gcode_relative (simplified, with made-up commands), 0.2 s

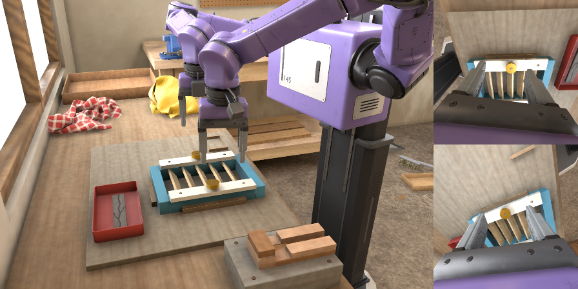R 425 -47 951, 1 0 -100, -91 42 -1, 70. L 471 165 951, 1 0 -100, 91 -41 1, 70. Base. Camera 813 788 1309, -42 -80 -42, -88 47 -1

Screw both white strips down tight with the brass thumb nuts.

T1 G91 G1 X-10.8 Y-14.9 Z15.2
T2 G91 G1 X-5.0 Y17.8 Z16.3
